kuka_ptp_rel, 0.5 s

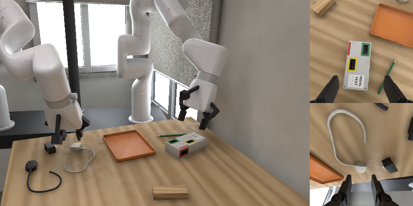R joints 37 34 -4 84 21 80 37, 471 40 80, -42 10 -90, -19 -98 -2, 43. L joints -5 -3 -22 135 29 51 -103, 468 454 95, 19 -35 -92, -85 -53 2, 89. Camera 1292 151 463, -93 19 -33, 19 98 3

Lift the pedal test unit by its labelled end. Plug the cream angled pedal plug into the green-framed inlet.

R: PTP_REL {A1 -0.05, A2 1.30, A3 -0.12, A4 0.17, A5 1.03, A6 -0.39, A7 2.35}
L: PTP_REL {A1 -0.81, A2 3.48, A3 -0.97, A4 -1.83, A5 2.18, A6 0.68, A7 -7.58}
